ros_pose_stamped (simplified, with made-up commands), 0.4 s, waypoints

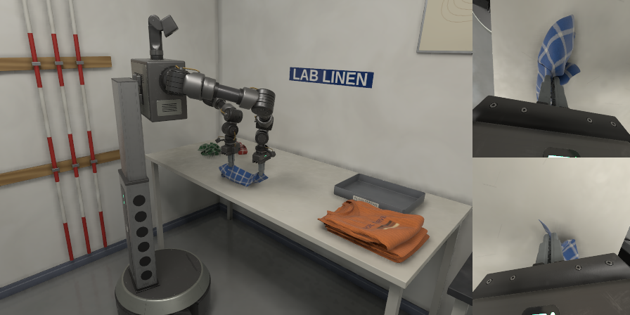R 517 -249 82, 3 1 -100, -92 -39 -3, 2. L 417 -85 97, 6 2 -100, 95 31 6, 4. Base. Camera -388 -1642 736, 45 83 -32, 88 -47 1
right_pose: {position: {x: 0.5169, y: -0.2487, z: 0.0823}, orientation: {x: -0.834, y: 0.551, z: -0.010, w: 0.011}}
right_gripper: {position: 0.0023}
left_pose: {position: {x: 0.4167, y: -0.0848, z: 0.0974}, orientation: {x: 0.586, y: 0.810, z: 0.022, w: 0.018}}
left_gripper: {position: 0.0043}
base: {forward: 0.0000, left: 0.0000, turn_left: 0.000}

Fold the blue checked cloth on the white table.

right_pose: {position: {x: 0.4931, y: -0.2597, z: 0.0783}, orientation: {x: -0.858, y: 0.513, z: -0.004, w: 0.005}}
right_gripper: {position: 0.0000}
left_pose: {position: {x: 0.3734, y: -0.1118, z: 0.0827}, orientation: {x: 0.543, y: 0.840, z: -0.012, w: -0.013}}
left_gripper: {position: 0.0065}
